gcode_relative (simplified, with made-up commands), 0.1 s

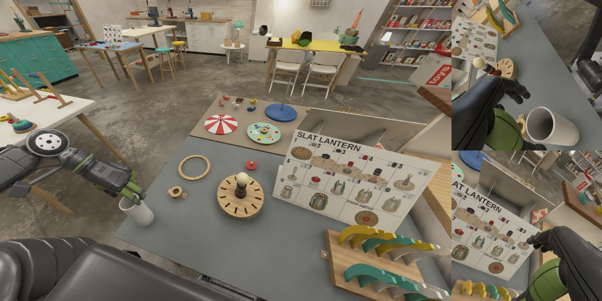R 349 -340 1197, 1 0 -100, 97 -25 1, 96, tips 15 -12 123, 21 106 124, 4 106 125, -13 107 122, -28 104 102. L 220 387 977, 2 0 -100, -10 99 -1, 74, tips 15 -2 124, 24 -92 125, 6 -92 125, -10 -40 66, -21 -39 59. Base. Head 17 46. Camera 97 24 1415, 67 21 -72, 30 -96 0

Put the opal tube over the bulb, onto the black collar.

T2 G91 G1 X-1.0 Y0.5 Z-9.6 A0.0 B0.0 C0.0 S74.2
